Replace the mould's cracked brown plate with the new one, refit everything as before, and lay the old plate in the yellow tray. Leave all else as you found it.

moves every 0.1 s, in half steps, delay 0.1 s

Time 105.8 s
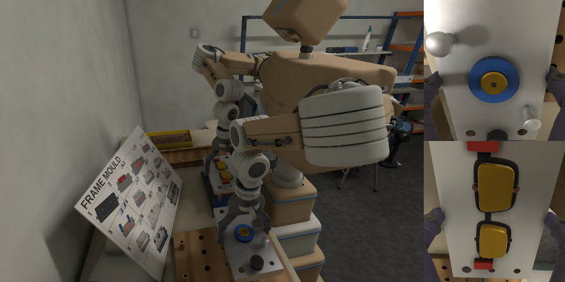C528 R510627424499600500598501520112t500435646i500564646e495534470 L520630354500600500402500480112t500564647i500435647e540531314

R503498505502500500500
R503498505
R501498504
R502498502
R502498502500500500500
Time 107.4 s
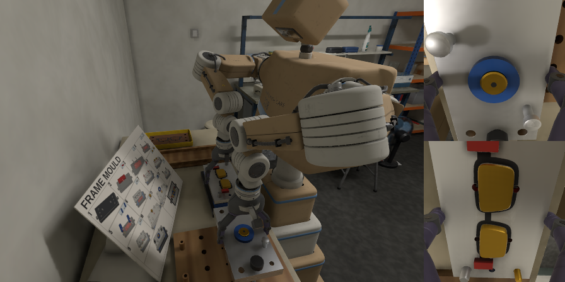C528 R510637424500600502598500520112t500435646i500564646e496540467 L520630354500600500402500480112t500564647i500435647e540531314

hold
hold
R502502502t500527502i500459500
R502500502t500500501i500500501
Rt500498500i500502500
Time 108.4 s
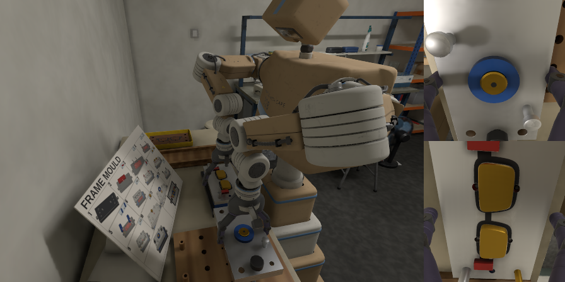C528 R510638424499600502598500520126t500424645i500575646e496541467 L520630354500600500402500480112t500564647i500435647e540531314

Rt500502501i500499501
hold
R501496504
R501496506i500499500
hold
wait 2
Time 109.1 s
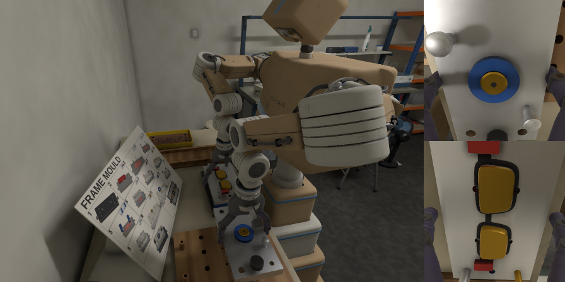C528 R510638425499600502598500520126t500425646i500574647e495541467 L520630354500600500402500480112t500564647i500435647e540531314

R503484503
R503466503 L502488502
R502444502 L502476502
R501428506t500506500i500494500 L501460504
R498434518t500512500i500488500 L500442508
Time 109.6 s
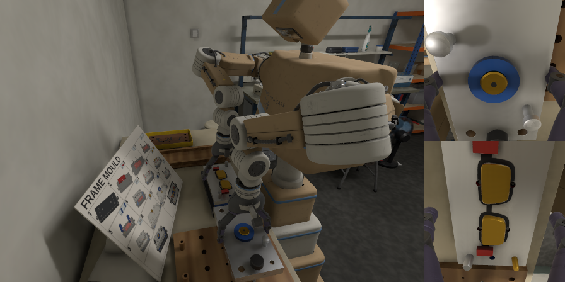C528 R510630425499600502598500520126t500425646i500574647e495536468 L520628354500600500402500480112t500564647i500435647e540530314

R496450536i500488500 L500432518
R488470565t500509499i500489499 L497440542
R482484592t500507499i500489499 L493456570
R479488610t500506500i500489500e472484600 L489474592e443482574
R479488616498500498500t500506500i500488500e478484612 L486484605498500500500e436486589
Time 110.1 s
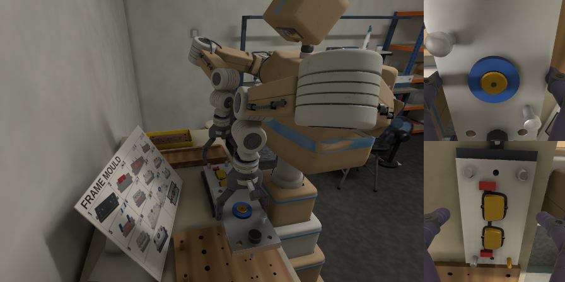C528 R507621440499600501598501520098t500441646i500556646e491529482 L518617364500600500402500480112t500564647i500435647e538522320

R479486616t500506500i500487500 L487490610e439494595
R479486618t500507500i500488500 L489490610e448496599
R482488611t500508500i500488500 L489494608e458496599
R485488597t500508500i500488500 L489494610e465500605
R489492571t500508500i500495500 L489492610e472506600
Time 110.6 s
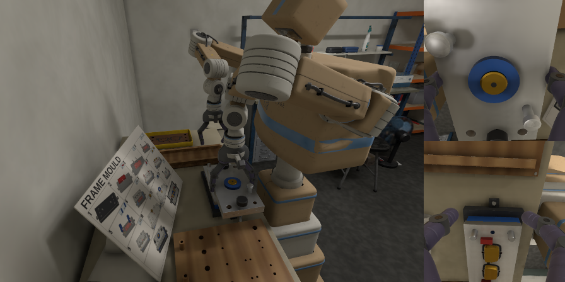C528 R501618470500600500598500520071t500451646i500539647e488525513 L514617393500600498402500479112t500564647i500435647e523520345

R493494543500500500500t500508500i500495500 L487490608500500500500e481506600
R498496520t500508500i500496500 L488490606e488506602
Rt500511500 L488492594e497506591
Rt500505500i500492499 L491500572e501510572
Rt500518496i500472491 L496508546e502512549
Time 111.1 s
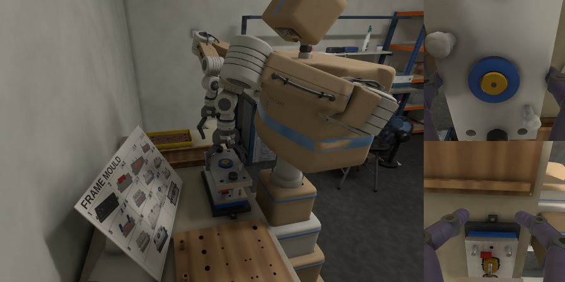C528 R499618479500600500598500520050t500464646i500531647e491525526 L511617421501600498402501479112t500564647i500435647e518522372

Rt500505499i500493499 L498512520
R503496497t500501500i500507501 L501510506
Ri500516504 L500504498
hold
hold
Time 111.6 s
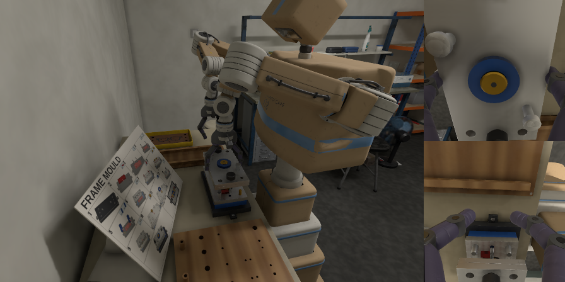C528 R499617478500600500598500520042t500469645i500528646e491525525 L510622425501600498402500480112t500564647i500435647e518526379

hold
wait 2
R503496497 L503490497
R503496495
L503490497
hold
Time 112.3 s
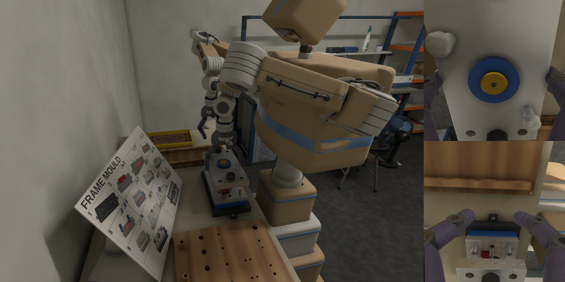C528 R499617478500600500598500520044t500469646i500530646e491525525 L510621425501600498402500479112t500564647i500435647e518525379

hold
L502494498
L504496499
L504498499
L502496500
L502498500i500573485
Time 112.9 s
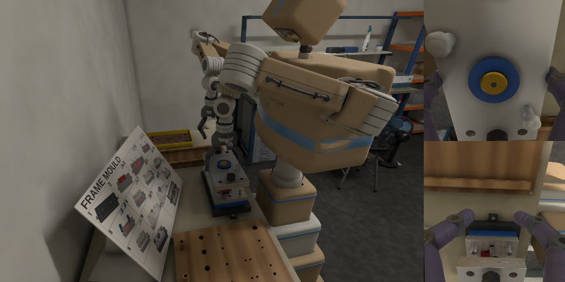C528 R499617478500600500598500520044t500469646i500530646e491525525 L510622425501600498402500480112t500564647i500435647e517526379

L502498498
L503498497
L502498498
L502496498
hold
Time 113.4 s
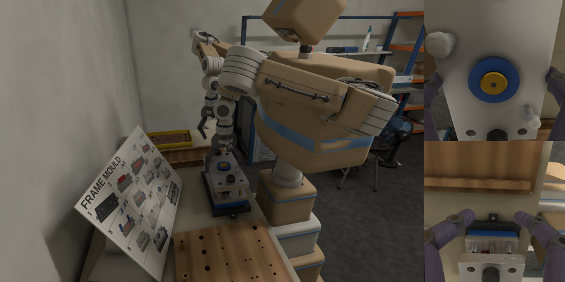C528 R499617478500600500598500520044t500469646i500530646e491525525 L510624425501600498402500480112t500564647i500435647e517528379

hold
hold
L504500499
L504508499
L502510498
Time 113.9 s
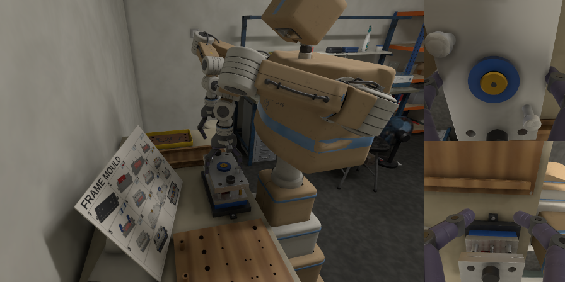C528 R499617478500600500598500520044t500469646i500530646e491525525 L510625425501600498402500479112t500564647i500435647e517528380

L502506500
L502508498
L502510498
L502512498
L504510499
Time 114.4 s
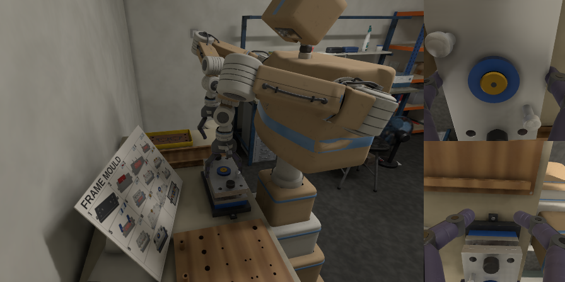C528 R499617478500600500598500520044t500469646i500530646e491525525 L510630425501600498402500479112t500564647i500435647e516532380

L502506498e496524499
L502504498
hold
hold
hold
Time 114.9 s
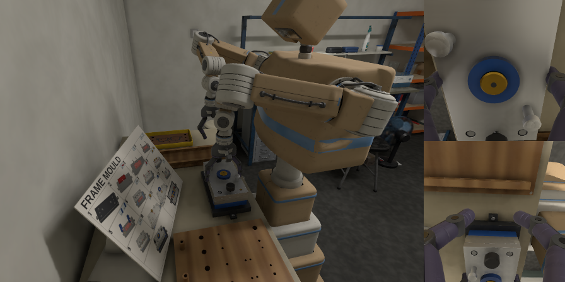C528 R499617478500600500598500520044t500469646i500530646e491525525 L510634425500600498402500480112t500564647i500435647e515536380

L502498498t500460500i500558494
Lt500486502i500520503
L504496499t500501500i500499500
L504494499t500503500i500497500
Lt500505500i500496500
Lt500510499i500493500
Lt500508499
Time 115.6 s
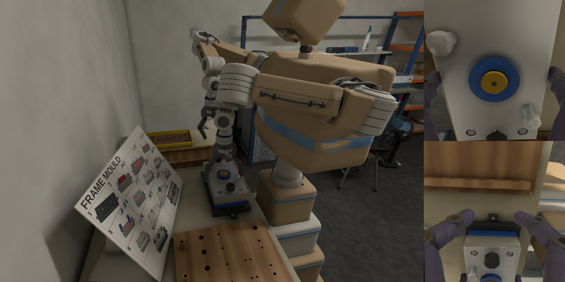C528 R499617478500600500598500520044t500469646i500530646e491525525 L510634425500600498402500480122t500569646i500431647e515536380

Lt500504499
L500496498t500499500
L502484498
L502466498
L502448498
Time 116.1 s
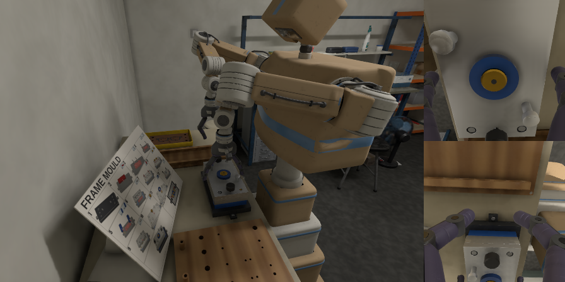C528 R499617478500600500598500520044t500469646i500530646e491525525 L510632425501600498402500480126t500575646i500426647e515535380

L503440497500496500500t500494500i500506500
L504452491500482500500t500487500i500512500
R503498497500498500500 L505472487500464502500t500488500i500512500
R503498495500490500500 L507486479500440502500t500490500i500511500
R504498491500478500500 L508492471500418500500t500493500i500511500e498498471
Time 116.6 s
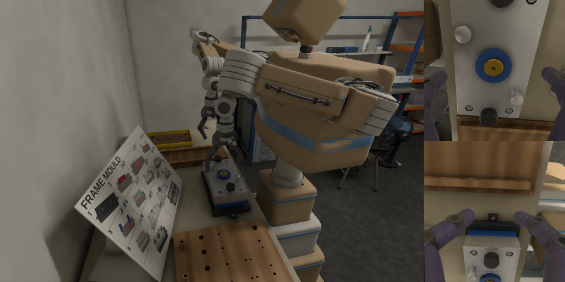C528 R499617478500600500598500522044t500469646i500530646e491525525 L510621423500600499408499462108t500562646i500438647e516529377

R505496485500456500500 L509494467500406500500t500495500i500511500e499494467
R507496479500436500500 L509494465500402502500t500495500i500511500e499494465
R508498473500422502500 L511494466500400502500t500495500i500511500e502488470
R508500471500414502500 L509494465502398500500t500493500i500511500e503494466
R508498471500410500500 L509494465502398500500t500492500i500511500e502498462
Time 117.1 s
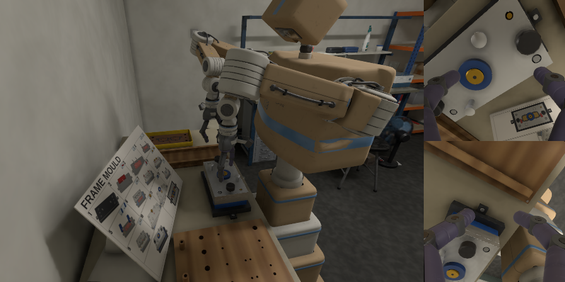C528 R500618473500600500573500568044t500469646i500530646e490525520 L512620415500600499470499405084t500554646i500453647e516527369

R508498471500412500500 L509494465500400500500t500492500i500512500e505492468
R508498471500412500500 L509494465500398500500t500492500i500512500e505492468
R508498473500412502500 L511494468500400500500t500492500i500505500e503502466
R508498471500410502500 L509494469500406500500t500492500i500505500
R508500471500412500500 L508496473500420500500t500489500
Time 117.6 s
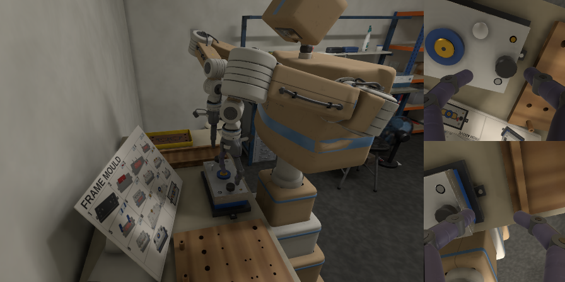C528 R502618466500600500501500600044t500469646i500530646e488524512 L514619406500600500558500418058t500541646i500467647e517526359

R508498471500412500500 L507496479500440500500t500496499i500510498
R508498471500412500500 L505496487500462500500t500482496i500529491
R508500473500412500500e502494470 L503496495500482500500t500495499i500507498
R508500473500412500500 Lt500499501i500492502
R508498473500412500500 Li500483504
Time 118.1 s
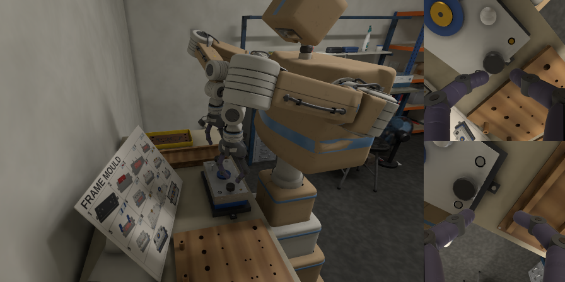C528 R503618458500600501429500571045t500469646i500530646e488524503 L515618402500600500585500447025t500526644i500485643e518527354

R508498471498410500500
R508498473498412500500
R508498473500410500500
R507498475500418500500
R507500477500426500500e508490473
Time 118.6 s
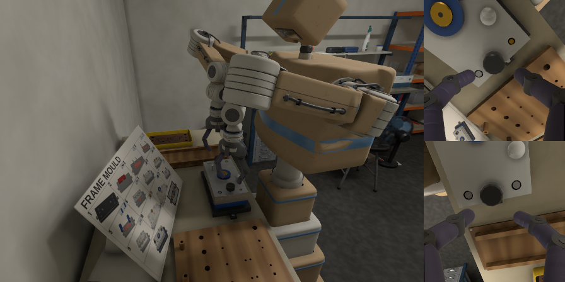C528 R505619451500600500400500497045t500469646i500530646e489523495 L515618402500600500584500446045t500531646i500470646e518527354

R505500485500446500500e506492483
R504498491500466500500
R505498497500482500500
R502496498
hold
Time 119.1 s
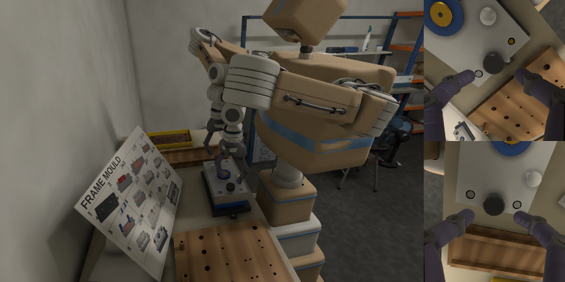C528 R505619447500600501408500461045t500469646i500530646e491521491 L515618402500600500584500446045t500531646i500469646e518527354

R502498500
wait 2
L503498503
R502498502
hold
L502498500
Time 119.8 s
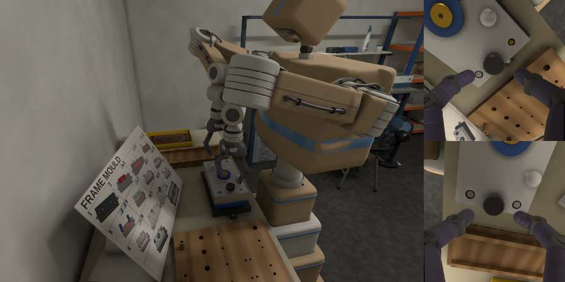C528 R505619448500600501408500461045t500469646i500530646e491521491 L515618403500600500584500446045t500531646i500469646e518528354

R504498501
hold
R502502500 L502504500
R502512500 L502512500
R504522501 L502522500
R504530499 L502530500
R502528498t500504500i500496500 L502530500t500495500i500504500
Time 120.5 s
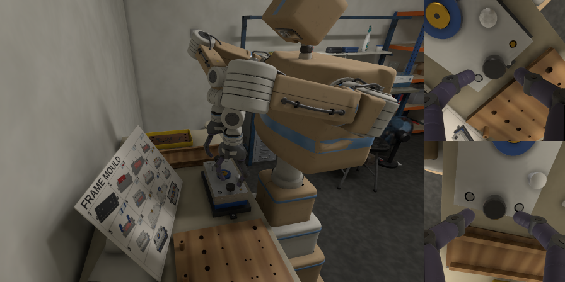C528 R506623448500600501408500461045t500469646i500530646e490524490 L515622403500600500584500446045t500531646i500469646e517530355

R502522500 L502524500
R502512500t500504500i500496500 L502514500t500495500i500505500
R504506501t500504500i500496500 L502506500t500495500i500504500
Rt500504500i500496500 Lt500495500i500504500
Rt500504500i500496500 Lt500495500i500504500
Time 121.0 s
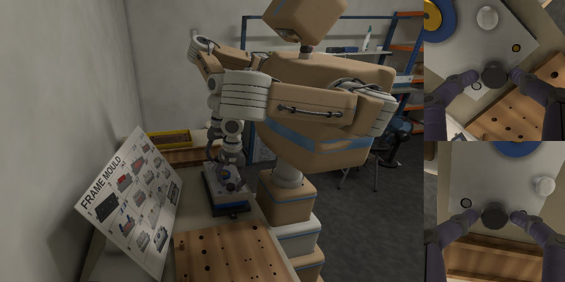C528 R506627448500600501408500461034t500474646i500525646e489528489 L515627403500600500584500446033t500525646i500475646e516534355

Rt500504500i500496500 Lt500499500i500504500
Rt500504500i500501500 Lt500501500i500504501
Rt500499500i500499500 Lt500491497i500510497
Rt500516494i500475490 Lt500474489i500532485
Rt500530484i500455474 Lt500461478i500548467
Rt500539476i500447461 Lt500459475i500552461
Li500552461
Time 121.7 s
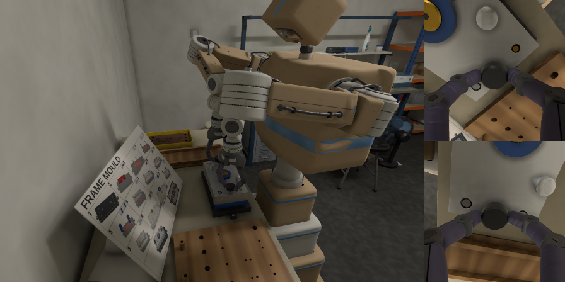C528 R506627448500600501408500461026t500479645i500522646e489528489 L515627403500600500584500446025t500521646i500479646e516534355

Rt500538477i500448462
R500496500498500500500
hold
hold
hold
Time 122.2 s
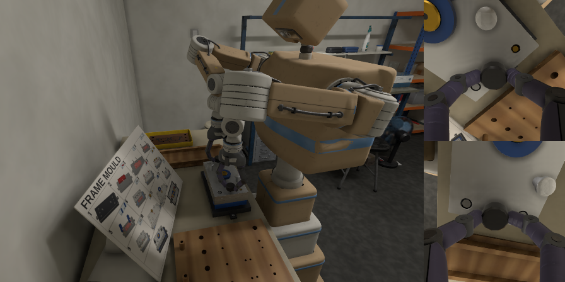C528 R506628448500600500408500461024t500480644i500521645e489528489 L515628403500600500584500446024t500520645i500479646e516534355

hold
R502498500500548500500 L502500500500548500500e501490504
R502500500500598500500 L502502500500596500500
R502500500500618500500 L502500500500618502500
R500500500500622500500 L502500502500622500500
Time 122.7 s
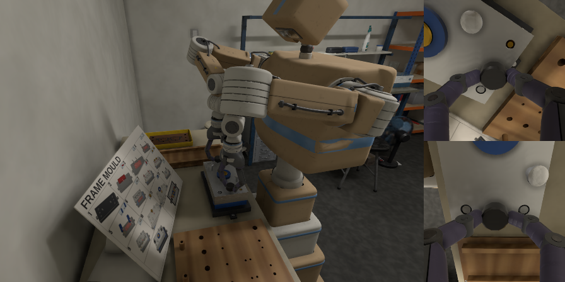C528 R506628448500600500400500494024t500480644i500521645e488529490 L515628402500600500562500422024t500520645i500479646e516533356

R502500500500622500500 L502500502500622500500e503482507
R502498502500622500500 L502500502500622500500
R502498502500620500500 L502500502500620500500
R502500502500620500500e497508503 L502500502500620500500
R502500502500620500500 L502500502500620500500
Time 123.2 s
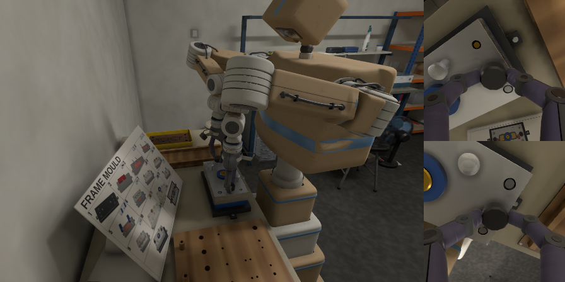C528 R506628447500600500449500586024t500480644i500521645e487534491 L515628402500600500458500409024t500520645i500479646e517529358

R502498502500618500500e502494498 L503500503500618500500
R502498502500622500500 L503500503500622500500e504482511
R503500503500620500500 L504500501500620500500
R503500503500622500500e498510502 L504500501500622502500
R503498503500618500500e502492498 L504500501500618502500
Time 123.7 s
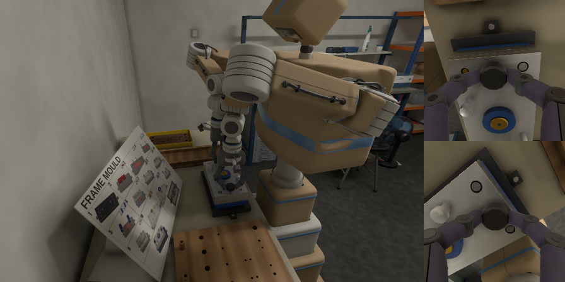C528 R505628447500600500554500584024t500480644i500521645e487534491 L515628403500600501400500496024t500520645i500479646e518525360

R503498503500622500500 L504500501500622500500
R503500503500618500500e500504500 L504498501498620500500
R504500501500618500500 L502500500500620500500
R504498501500622500500e500496498 L502500498500622500500e506484511
R504498501500624500500e500496500 L502498498500622500500
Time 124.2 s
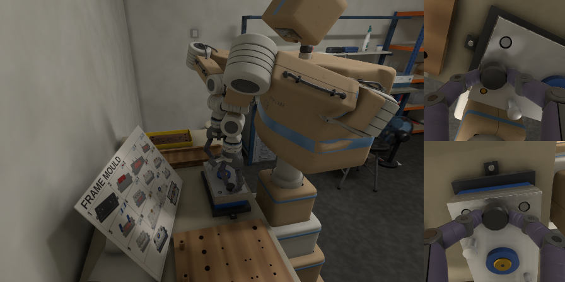C528 R505628448500600500600500492024t500480644i500521645e487534491 L515628403500600500450500586024t500520645i500479646e519521363

R504500501500620500500 L502500498500618502500
R504500501500618500500e498512502 L502500498500618500500t500461477i500553460
R504498501500620500500e502492498 L502498498500620500500
R504498499500620500500 L500500498500620500500
R502500498500618500500t500529485i500457474e498506502 L500500498500620500500t500469484i500544473
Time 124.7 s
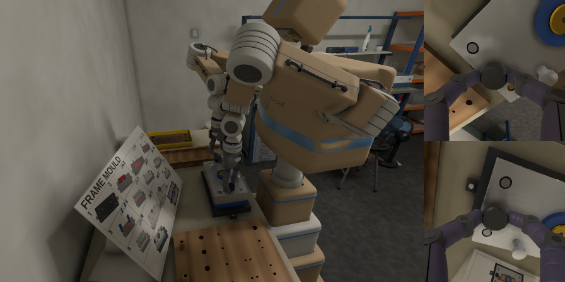C528 R505628448500600500537500407024t500480644i500521645e487533491 L515628403500600500555500584024t500520645i500479646e520517366

R502500500498620500500t500511496i500483494 L500498500500620500500t500489496i500517494
R502498500500604500500t500499500i500501500 L500500500500604500500t500501500i500499500
R502498498500526500500t500497500i500503500 L500500500500524500500t500503500i500497500
R502500498500434500500t500497500i500503500e503490497 L502498500500434500500t500504500i500496500e497506493
R502498500500390500500t500498500 L502498500500390500500
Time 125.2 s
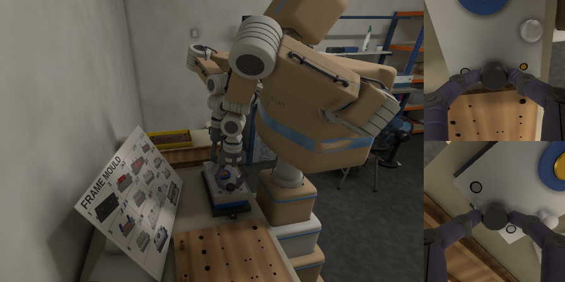C528 R506628448500600500458500409029t500478645i500523646e487535491 L515628403500600500598500518029t500523645i500477646e521514369

R502496500500382500500 L502498500500380500500
R502496500500378500500i500501500 L502498500500378500500t500501500i500498500
R502498498500380500500t500498500i500502500e505484495 L502498500500380502500t500502500e495512487
R502498500500380500500t500497501i500502501 L504498499500380502500t500502501
R502496500500380500500 L504496499500380502500
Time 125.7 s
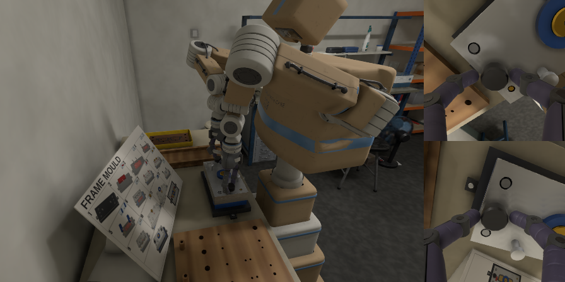C528 R505628448500600500558500419033t500476645i500525646e488532490 L515628403500600500533500594035t500526645i500474646e520518365

R504496501500378500500t500498501 L502496500500378500500i500499501
R502498500500378500500e505484495 L502498500500378500500t500501500e494514489
R502498500500380500500 L502498500500380500500
R502496500500380502500 L504498501500382500500
R502496500500382500500 L502498500500382500500e496514491
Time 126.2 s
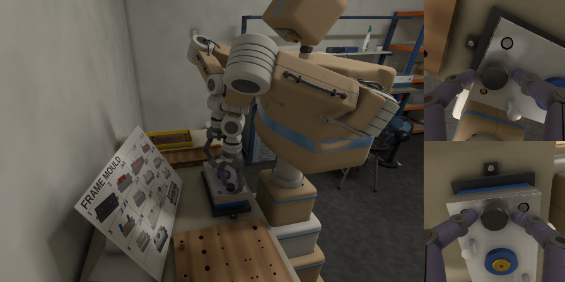C528 R505628448500600500600500504038t500473646i500527647e489528489 L515628403500600500439500579039t500528646i500472647e518522362

R502498500500378500500 L502498500500378500500
R502498500500378500500e508484493 L502496500500378502500
R502498500500382500500 L502496500500382502500
R504496501500378500500 L504498501500378500500
R502496500498378500500 L502498500500378498500e496518491
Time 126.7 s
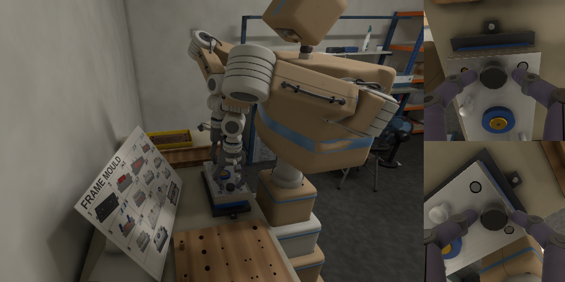C528 R505628448500600500533500594038t500473646i500527647e491524487 L515628403499600500404499473039t500528646i500472647e517526359

R502498500500380500500 L502498500500378500500
R502498500500382500500e508486491 L502498500500380500500
R502496500500380500500 L502498500500380500500
R502496500500380500500 L502496500500382500500e498512498
R502498500500380500500 L502496500500380500500
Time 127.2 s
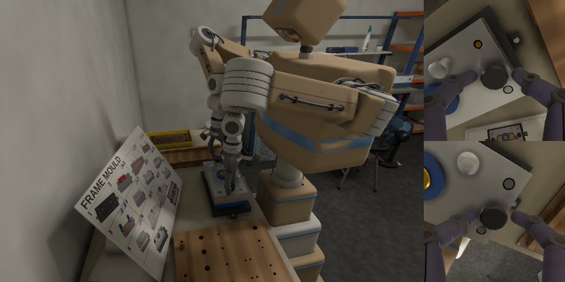C528 R506628448500600500431500572038t500473646i500527647e493520485 L515628403500600500482500402039t500528646i500472647e516530357

R502498500500380500500t500505500i500495500 L502498500500382500500t500495500i500506500
R502498500498382500500e509486494 L502498500500382500500
R502496500500386500500i500495500 L502498500500386500500t500495500i500506500
R502496500500428500500t500505500i500495500 L504498501500426500500t500495500i500506500
R502498500500474500500t500501500i500498500 Lt500499500i500502500
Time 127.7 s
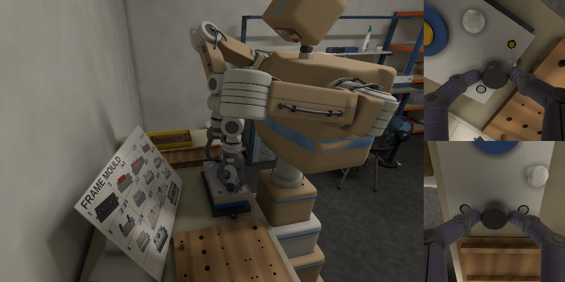C528 R506628448500600500404500472030t500477646i500523647e495516483 L515628403500600500578500437030t500524646i500477647e516534355

Rt500516494i500476490 Lt500485494i500524490
Rt500530484i500456474 Lt500470485i500544473
R502498500500508500500t500540475i500446459 L502498500500508500500t500460475i500554457
R502496500500548500500 L502496500500548502500t500462477i500553459e502486502
R502496500500594500500 L502496500500592502500t500462477i500553459
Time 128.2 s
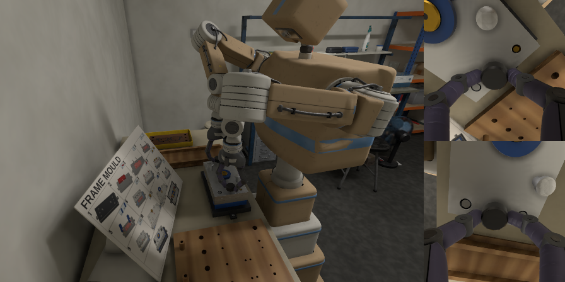C528 R506628448500600500407500463024t500480645i500521646e495516483 L515628403500600500584500445024t500521645i500480646e516535355

R502496500500616500500t500538477 L502496500500616500500
R502496500500618500500e492512510 L502494500500620500500e503482507
R502496500500622500500 L502494500500622500500
R502496500500622500500 L502496500498622500500
R502496500500620500500 L502496502498620500500
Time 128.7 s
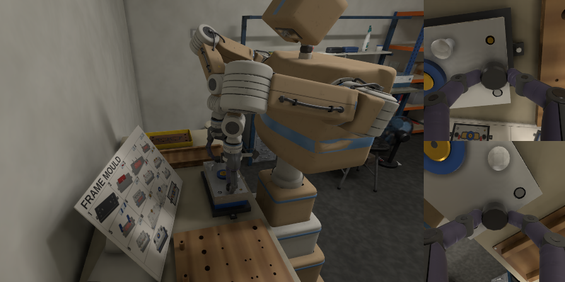C528 R506628447500600500417500556024t500480645i500521646e493520485 L515628403500600500501500400024t500520645i500480646e516531357

R502496502500620502500e494510509 L502494500500620500500e503480507
R502496502500620500500 L502494500500620500500
R502496502500620500500 L502496500500618500500
R502496502500620500500 L502496500500620500500
R502496502500620500500e494510507 L502494500500620500500e506480511
